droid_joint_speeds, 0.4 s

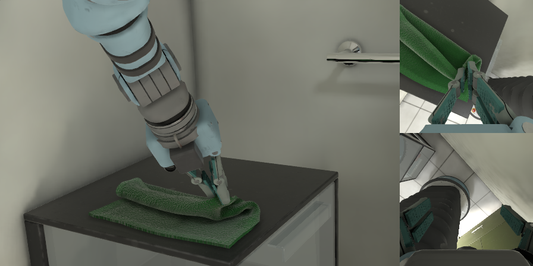R joints -7 0 90 0 -83 0, 266 -212 769, 0 0 -100, 0 -100 0, 120. L joints -37 73 106 94 -28 161, 308 361 947, 44 -40 -80, -30 -91 29, 4. Torso joints 483. Camera -444 525 1227, 95 -19 -25, -21 -98 -6

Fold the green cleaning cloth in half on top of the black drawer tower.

[0.00, 0.00, 0.00, 0.00, 0.00, 0.00, 0.00, -0.28, -0.04, 0.04, 0.04, 0.48, -0.09, 1.00, 0.000]
